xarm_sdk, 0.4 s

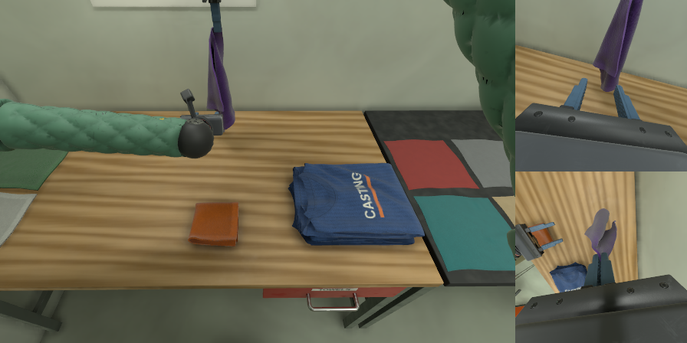R 927 117 1231, 0 -1 -100, 100 1 0, 3. L 768 155 1039, 92 4 -38, 4 -100 0, 49. Base. Head 0 48. Camera 144 6 1497, 66 0 -75, 0 -100 0
right.set_servo_cartesian([927.3, 117.4, 1231.4, 179.9, 0.4, 90.4])
right.set_gripper_position(20)
left.set_servo_cartesian([767.8, 154.9, 1039.3, 179.7, -67.7, 2.8])
left.set_gripper_position(381)
base.move(0.0, 0.0, 0.0)
head.move(-0.1, 48.1)

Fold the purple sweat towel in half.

right.set_servo_cartesian([928.9, 115.0, 1230.5, 179.9, 0.3, 90.2])
right.set_gripper_position(0)
left.set_servo_cartesian([795.7, 117.3, 1032.7, 180.5, -67.3, 15.7])
left.set_gripper_position(358)
base.move(-0.1, 0.1, 0.0)
